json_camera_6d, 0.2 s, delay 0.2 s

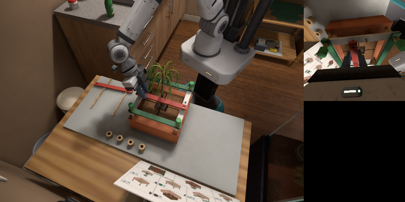R -30 -33 768, 40 64 65, 38 -76 52, 21. Camera 797, -1 -57 -82
{"arm": {"position": [-0.030, -0.033, 0.768], "rotation": [-0.833, -0.033, 0.552, 0.377, -0.764, 0.523], "gripper": 0.021}}

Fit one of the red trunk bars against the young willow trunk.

{"arm": {"position": [-0.030, -0.032, 0.771], "rotation": [-0.832, -0.030, 0.553, 0.376, -0.764, 0.525], "gripper": 0.000}}
